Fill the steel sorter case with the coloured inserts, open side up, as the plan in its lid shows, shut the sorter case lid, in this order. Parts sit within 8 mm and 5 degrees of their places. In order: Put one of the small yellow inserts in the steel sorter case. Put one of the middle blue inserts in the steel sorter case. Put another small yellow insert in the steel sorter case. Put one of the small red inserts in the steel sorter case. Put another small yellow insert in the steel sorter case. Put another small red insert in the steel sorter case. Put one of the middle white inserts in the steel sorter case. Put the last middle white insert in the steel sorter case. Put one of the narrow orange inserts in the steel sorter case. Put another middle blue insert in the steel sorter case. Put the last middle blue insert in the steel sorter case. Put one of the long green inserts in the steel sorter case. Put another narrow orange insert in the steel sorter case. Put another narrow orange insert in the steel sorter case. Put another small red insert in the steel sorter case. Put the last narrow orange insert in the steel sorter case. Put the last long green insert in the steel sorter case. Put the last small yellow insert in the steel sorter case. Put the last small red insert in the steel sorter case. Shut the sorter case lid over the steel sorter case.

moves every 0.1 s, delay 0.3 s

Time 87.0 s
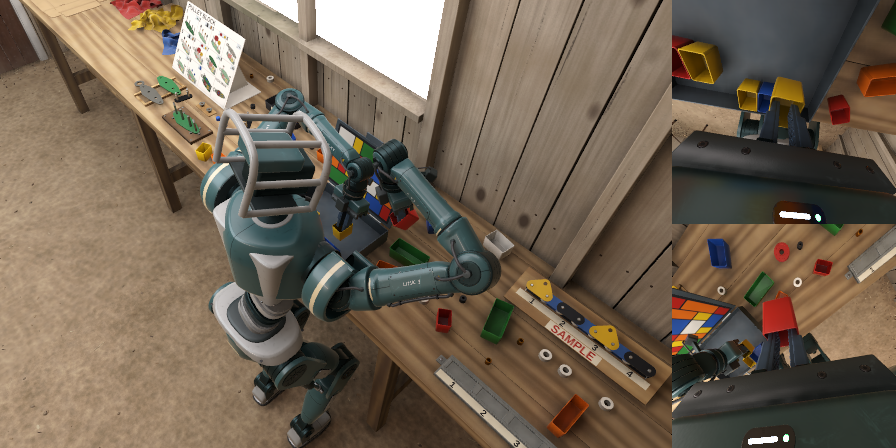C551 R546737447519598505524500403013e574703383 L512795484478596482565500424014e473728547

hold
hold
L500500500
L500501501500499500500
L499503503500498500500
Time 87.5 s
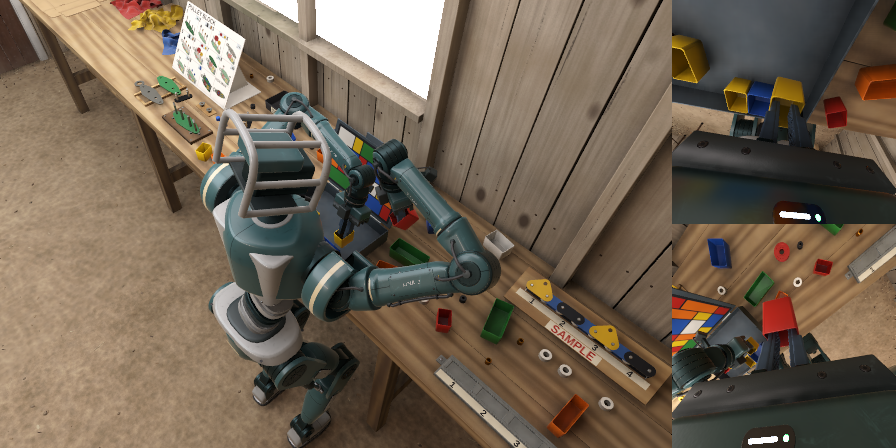C551 R546737447519598505524500403013e574703383 L512798482478596480566500425014e475730546

L499506504
L500508502
L500511500
L500515499
L499517499
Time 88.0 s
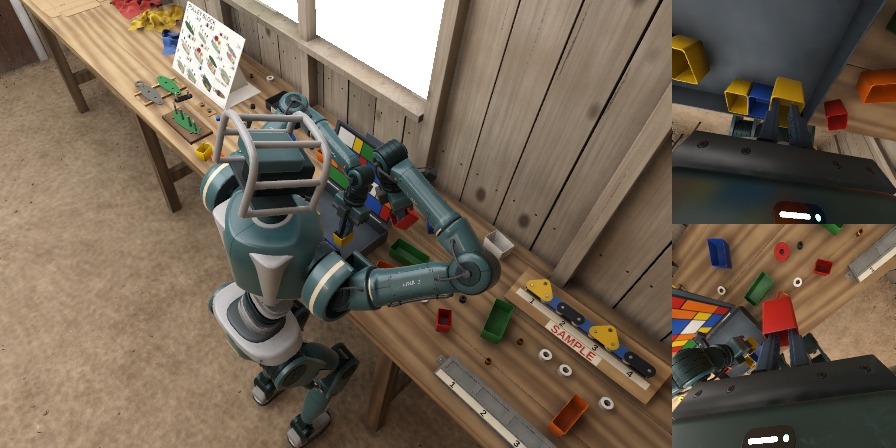C551 R546737447519598505524500403013e574703383 L512799483479596480568500426014e474730547

L499518499
L499516499
L500512499
L500509500
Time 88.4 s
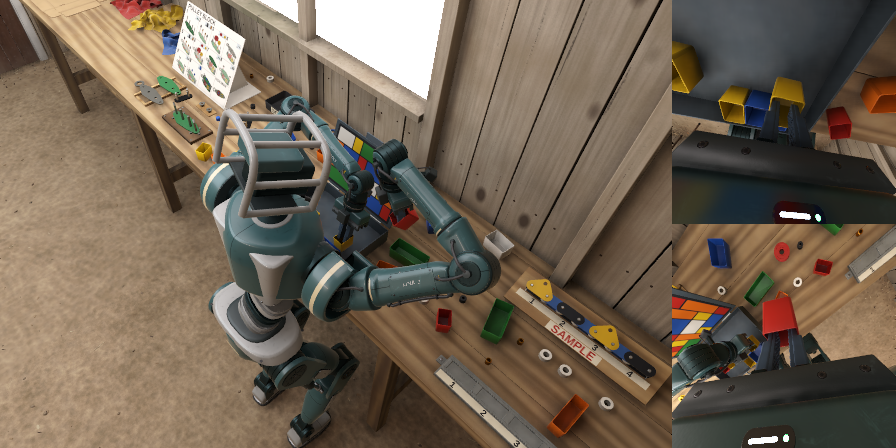C551 R546737447519598505524500403013e574703383 L512806483478596480568500426014e475734547

L500506500
L500503500
hold
hold
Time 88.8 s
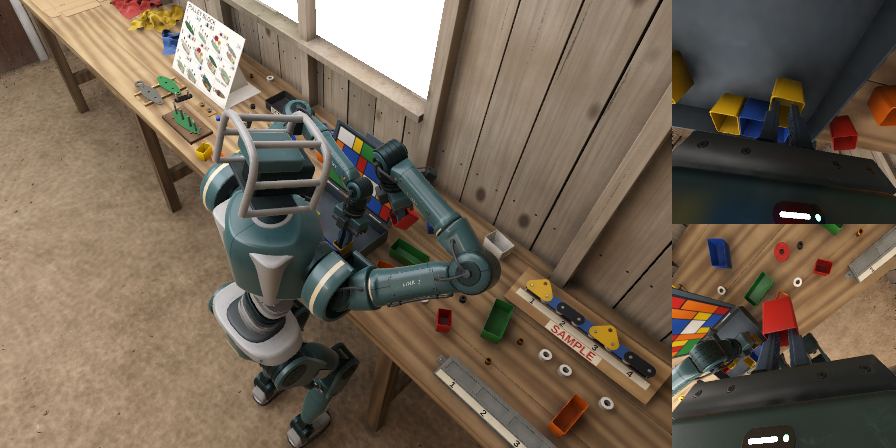C551 R546737447519598505524500403013e574703383 L512812482478596480568500426014e476737547

L500500500500500500493
hold
hold
hold
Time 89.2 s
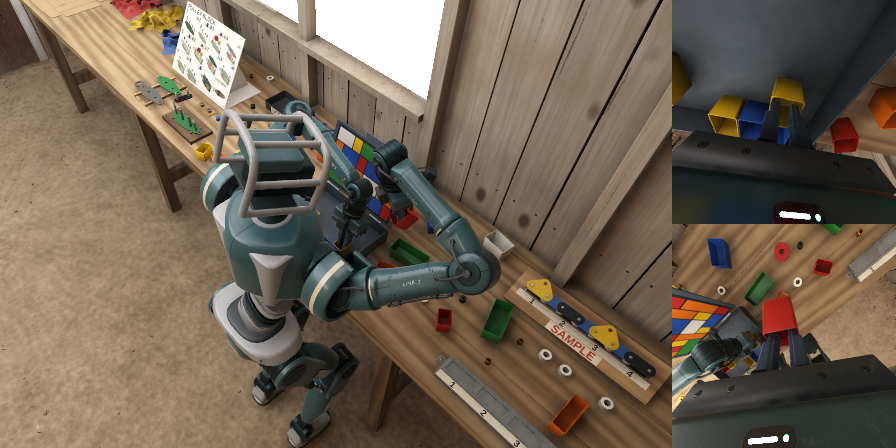C551 R546737447519598505524500403013e574703383 L512812482479596480568500426013e476738547

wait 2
R494508503499499502500 L503489503
R486519507499497505500 L504477508
R476531513497494510500 L498469522500498499500
R468540516495491514500e509508526 L490468538501498498539e464480518
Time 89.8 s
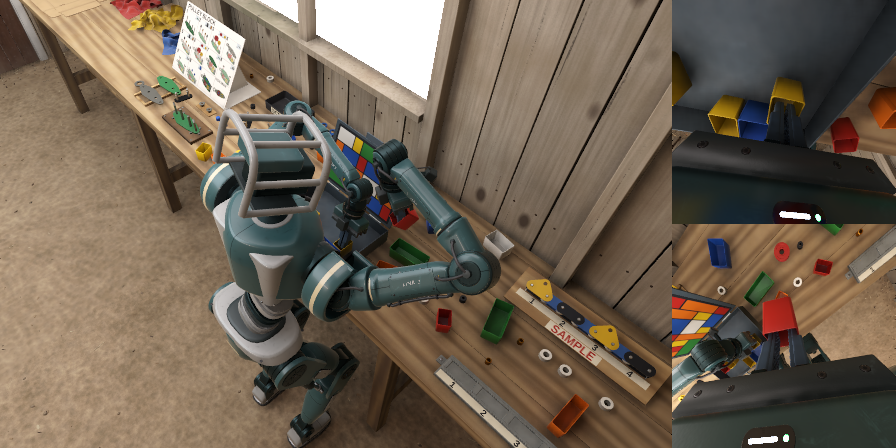C551 R546737447519598505524500403013e574703383 L512812482478596480568500426003e477738547

R464545518494489517500e511512531 L480478549502498498500e452484520
R463545517493488519500e512518536 L473489553503497498500e444493520
R464545516491487520500e511523542 L471496554504496497500e440499517
R465545516490487521500e510529545 L470499555504496497500e438502512
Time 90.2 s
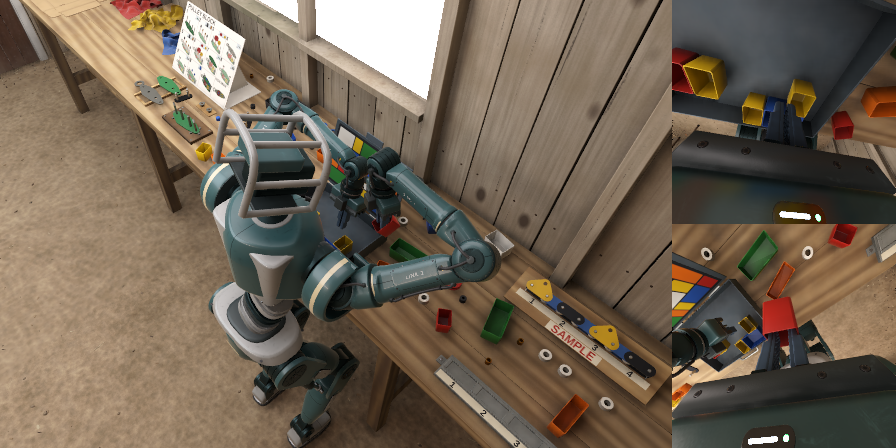C551 R534752453502600500534499406013e577705391 L510799495481596481569499428009e467731551

R467546514489487520500e507534546 L469500555504496497500e438505507
R471548512489488518500e504539545 L469500555505496497500e440507502
R476550510490489515500e501542541 L469500555505495497500e444509496
R480549507491491513500e498542534 L470500556505495496500e446510492
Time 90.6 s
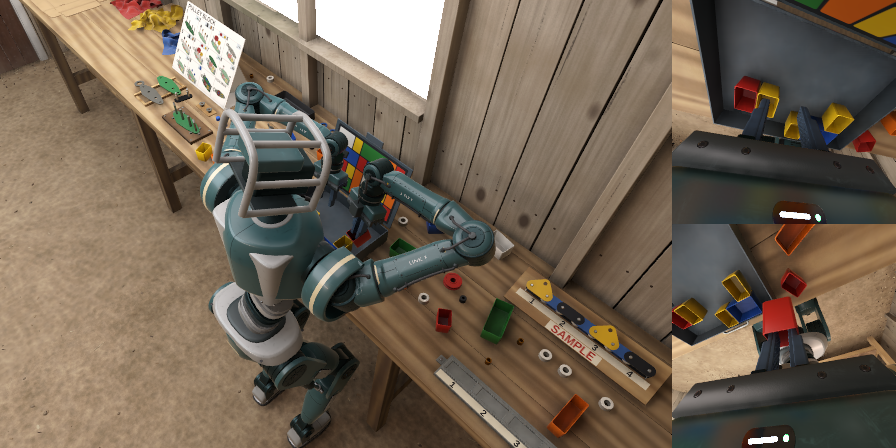C551 R518772460473595483552499414013e581715409 L496797519487598485573499432042e441730559

R488539504494494509500 L470501556505496497500e451511490
R496526501497497504500 L469501555505496497500e459512488
R500514500499499501500 L469501555505496497500e464511487
R500504500 L469502556504496498500
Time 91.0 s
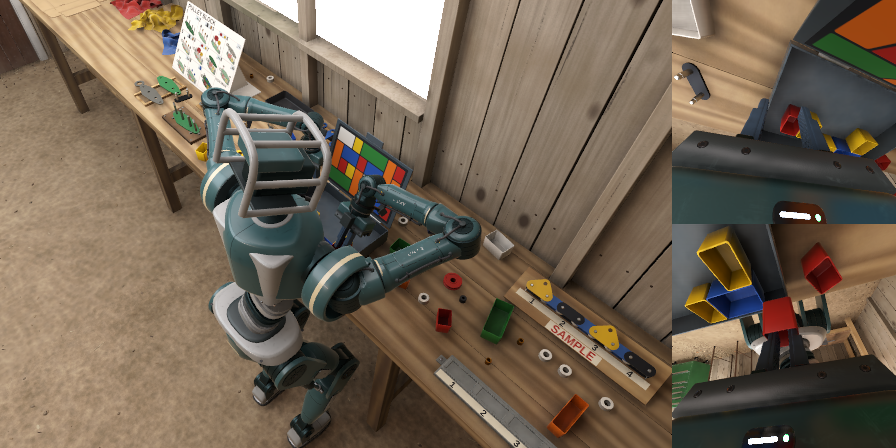C551 R508794463458583464565500424013e581733428 L482797543494599491578499438042e414734558

R500500500500500500500 L470507555504496498500
L473513551504497498500
L481518536503498499500
L490520519
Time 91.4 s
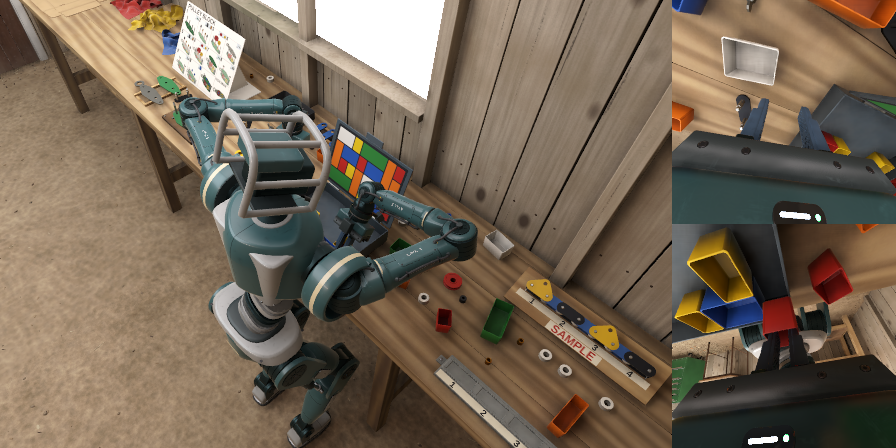C551 R507799463457582462566500425013e581738430 L468798567498600496582499442042e398739552

L497513507
L500504502501500500500
hold
L500500500
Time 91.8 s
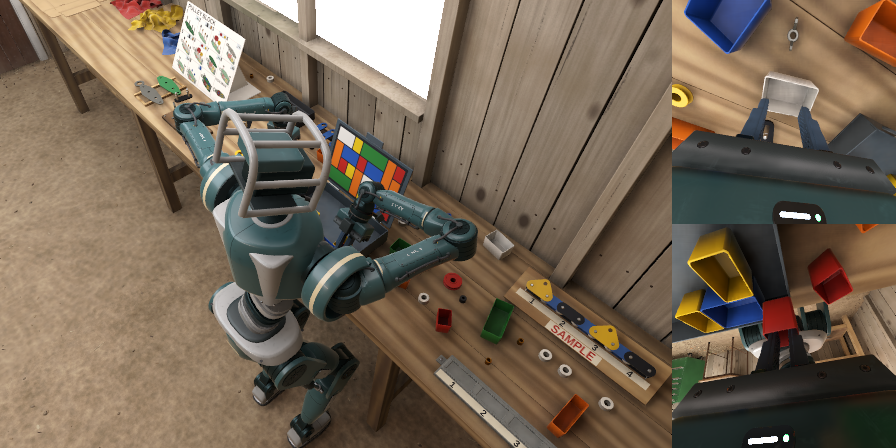C551 R507799463457582462566500425013e581738430 L460805580500600499583500444042e393742550

R500500501 L501500500
R499502502 L504501499
R497504504500499500500 L506504499500501500500
R498507503 L505509500
R500508501 L502513500
